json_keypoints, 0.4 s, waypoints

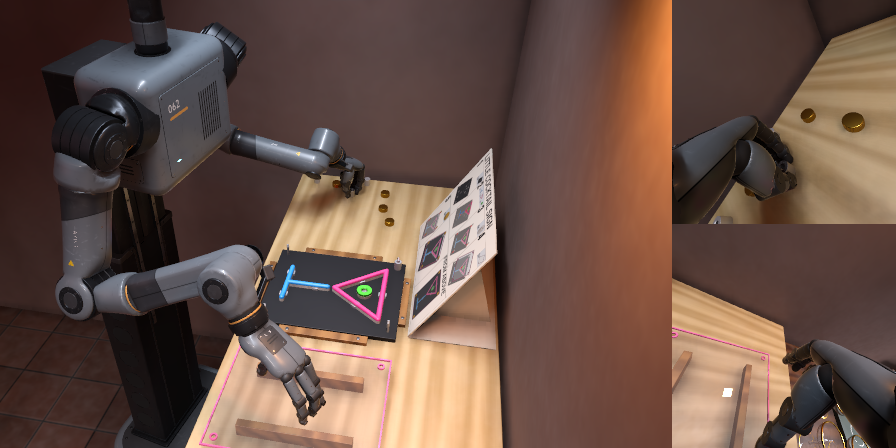R 481 -335 170, 0 1 -100, 97 -26 0, 96, tips 17 -13 122, 29 106 123, 6 107 125, -18 107 121. L 288 494 17, 0 -1 -100, -32 -95 0, 11, tips 17 -31 124, 25 -60 125, 6 -58 125, -13 -40 67. Base. Camera 798 -937 1006, -29 75 -59, 93 37 1
{"right": {"points": [480.9, -336.5, 289.9, 425.2, -320.1, 170.0, 537.2, -350.2, 169.9], "thumb": [16.9, -12.8, 121.9], "index": [29.1, 106.0, 123.5], "middle": [5.6, 107.1, 124.6], "ring": [-18.0, 106.9, 121.0]}, "left": {"points": [287.3, 494.2, 136.8, 282.8, 479.0, 16.8, 292.6, 508.3, 16.7], "thumb": [16.6, -31.2, 124.0], "index": [24.6, -59.6, 125.3], "middle": [5.6, -57.6, 125.3], "ring": [-13.1, -39.9, 66.9]}, "base": [0.0, 0.0, 0.000]}

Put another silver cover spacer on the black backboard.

{"right": {"points": [480.0, -335.2, 290.1, 425.3, -319.8, 169.5, 537.4, -349.4, 170.6], "thumb": [16.8, -12.7, 121.9], "index": [29.1, 105.9, 123.5], "middle": [5.6, 107.0, 124.6], "ring": [-18.0, 106.8, 121.1]}, "left": {"points": [286.7, 494.0, 143.1, 283.3, 483.3, 23.2, 289.8, 502.2, 23.0], "thumb": [17.6, -42.2, 121.0], "index": [24.6, -54.6, 123.3], "middle": [5.6, -54.3, 122.8], "ring": [-13.1, -40.2, 63.0]}}
